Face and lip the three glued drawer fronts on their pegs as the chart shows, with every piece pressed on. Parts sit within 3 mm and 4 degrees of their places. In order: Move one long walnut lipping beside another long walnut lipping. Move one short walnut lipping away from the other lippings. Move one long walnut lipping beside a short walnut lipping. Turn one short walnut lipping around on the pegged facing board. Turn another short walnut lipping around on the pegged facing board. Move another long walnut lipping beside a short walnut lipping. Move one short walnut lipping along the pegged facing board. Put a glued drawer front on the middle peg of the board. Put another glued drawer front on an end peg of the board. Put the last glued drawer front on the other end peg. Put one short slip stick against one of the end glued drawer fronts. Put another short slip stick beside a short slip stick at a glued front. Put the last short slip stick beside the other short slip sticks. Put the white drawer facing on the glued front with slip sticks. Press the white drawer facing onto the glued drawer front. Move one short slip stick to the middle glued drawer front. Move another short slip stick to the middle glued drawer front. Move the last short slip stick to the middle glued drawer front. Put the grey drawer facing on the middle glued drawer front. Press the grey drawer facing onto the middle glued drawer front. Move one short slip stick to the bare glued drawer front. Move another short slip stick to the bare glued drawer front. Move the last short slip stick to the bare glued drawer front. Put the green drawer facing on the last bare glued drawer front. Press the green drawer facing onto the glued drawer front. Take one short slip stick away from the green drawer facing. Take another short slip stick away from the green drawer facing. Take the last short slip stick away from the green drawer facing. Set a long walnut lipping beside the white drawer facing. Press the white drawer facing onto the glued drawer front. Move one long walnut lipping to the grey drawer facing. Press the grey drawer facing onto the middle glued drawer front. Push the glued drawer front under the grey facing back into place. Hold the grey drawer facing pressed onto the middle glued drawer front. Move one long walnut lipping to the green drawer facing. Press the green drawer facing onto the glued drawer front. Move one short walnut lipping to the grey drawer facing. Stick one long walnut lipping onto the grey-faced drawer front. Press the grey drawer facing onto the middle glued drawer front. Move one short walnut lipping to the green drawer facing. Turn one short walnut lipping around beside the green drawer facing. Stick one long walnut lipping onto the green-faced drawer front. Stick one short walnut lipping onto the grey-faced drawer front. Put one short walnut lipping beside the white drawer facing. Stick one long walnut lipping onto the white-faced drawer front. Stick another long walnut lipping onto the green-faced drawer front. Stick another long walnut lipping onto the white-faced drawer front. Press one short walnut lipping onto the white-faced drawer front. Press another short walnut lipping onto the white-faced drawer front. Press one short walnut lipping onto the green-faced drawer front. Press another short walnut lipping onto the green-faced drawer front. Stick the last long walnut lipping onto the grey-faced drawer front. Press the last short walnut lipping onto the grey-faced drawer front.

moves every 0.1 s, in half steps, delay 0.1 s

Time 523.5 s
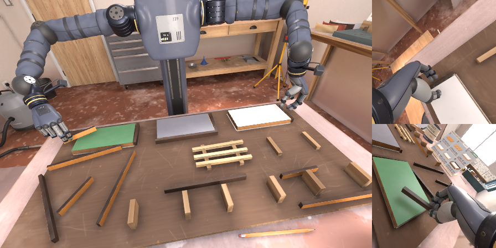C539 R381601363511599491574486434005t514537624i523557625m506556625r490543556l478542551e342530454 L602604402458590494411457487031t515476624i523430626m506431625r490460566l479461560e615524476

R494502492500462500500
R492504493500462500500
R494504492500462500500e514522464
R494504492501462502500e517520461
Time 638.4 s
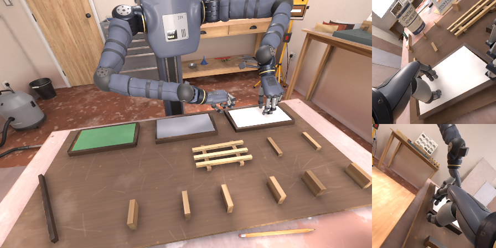C539 R538609409547588511585452520031t515524625i524570625m506570625r490540566l479539559e418565403 L577606401500600500486500599031t515476624i524430625m507430625r490460566l478461559e611525488

R510504502 L500512500
R512506501 L500512500
R509504500 L500510500
R504502500 L500510500
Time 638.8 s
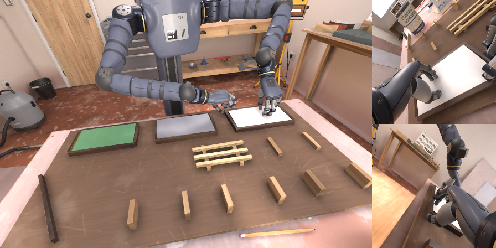C539 R540609410547588511585452520031t515524625i524570625m506570625r490540566l479539559e420565403 L577608400500600499486501599032t515477624i524430625m507430625r490460566l478461559e611526488

R504502500 L500512500501500502500
R507504501
hold
R507504501 Lt501499500
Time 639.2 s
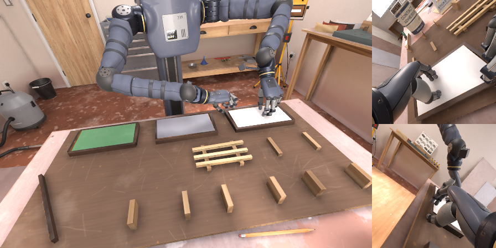C539 R540609410547588511585452520033t515522625i524570625m506570625r490540566l479539559e421565403 L577608400500600500486500599032t514477624i524430625m507430625r490460566l478461559e611526488

Rt500502499
hold
Rt501504499 Lt502498500
Rt501505499
R504502500 Lt502498501
Rt501506499
hold
Lt503498500
Rt500507500
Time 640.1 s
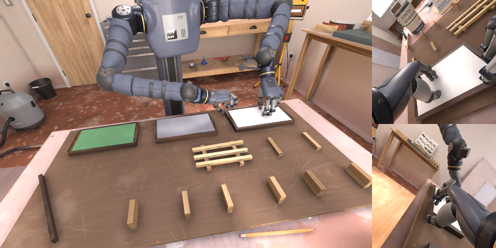C539 R541609410547588511585452520034t515521624i524570625m506570625r490540566l479539559e421565403 L577608400500600500486500599032t514476625i524430625m507430625r490460566l478461559e611525488

hold
Rt501508499 L503512501
R507502501t501509499
R510502502 Lt503498500
R510502502t501509499
R510502502e506492495
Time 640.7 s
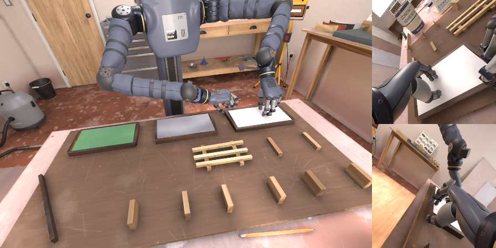C539 R541609410547588511586452520034t515521625i524570625m506570625r490540566l479539559e421565403 L577608400500600500486500599031t515476625i524430625m507430625r490460566l478461559e611525488

R510502502t501511498 Lt503498499
R510504502t500512498
Rt500513498
hold
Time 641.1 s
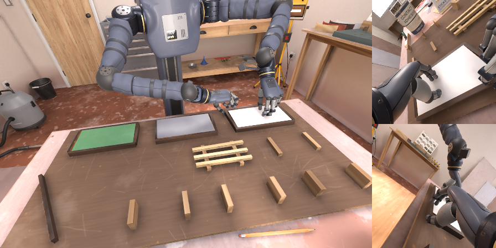C539 R541609410546588511586452520035t515520625i524570625m506570625r490540566l479539559e422564402 L577608400500600500486500599030t517475624i524431625m507430625r490460566l478461559e611526488

Rt500514497 Lt501500500
Rt500515497
Lt500501500
R510502502t500515497 Lt500501501
Rt500516497 Lt499501501
Lt499502501
hold
R512502503t500517496
Lt499503500
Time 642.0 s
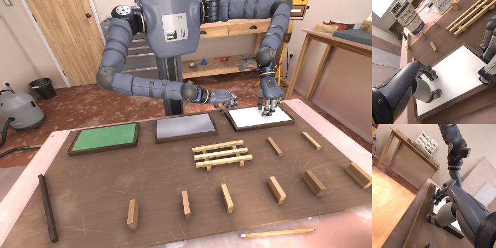C539 R541609410546588511586453520034t515521625i524570625m506570625r490540566l479539559e422564402 L577608400500600500486500599029t516474624i524430625m507430625r490460566l478461559e611526488

R515500504t500518496
Lt498504500
R515500504t500519496 Lt498504501
hold
Rt500520496
